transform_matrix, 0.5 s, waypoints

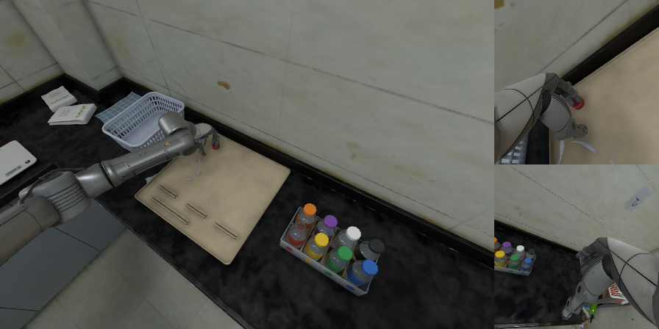R 631 -151 1207, 0 0 -100, 100 0 0, 104, tips 9 -10 133, 25 112 135, 7 113 135, -11 113 131. L 659 663 789, 1 1 -100, -93 -37 -1, 50, tips 13 -17 134, 26 -83 135, 7 -84 136, -11 -43 71. Base. Camera 451 71 1470, 33 50 -80, 81 -58 -3
right matrix: 0.000 1.000 -0.002 0.631 1.000 0.000 -0.001 -0.151 -0.001 -0.002 -1.000 1.207; gripper: 0.104; thumb: 0.009 -0.010 0.133; index: 0.025 0.112 0.135; middle: 0.007 0.113 0.135; ring: -0.011 0.113 0.131
left matrix: 0.370 -0.929 0.008 0.659 -0.929 -0.370 0.013 0.663 -0.009 -0.012 -1.000 0.789; gripper: 0.050; thumb: 0.013 -0.017 0.134; index: 0.026 -0.083 0.135; middle: 0.007 -0.084 0.136; ring: -0.011 -0.043 0.071
base: 0.000 0.000 0.000

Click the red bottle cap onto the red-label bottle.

right matrix: -0.001 1.000 -0.002 0.631 1.000 0.001 -0.001 -0.151 -0.001 -0.002 -1.000 1.206
left matrix: 0.367 -0.930 0.002 0.674 -0.930 -0.367 -0.001 0.669 0.002 -0.002 -1.000 0.799; index: 0.025 -0.084 0.135; middle: 0.007 -0.083 0.136; ring: -0.011 -0.044 0.071
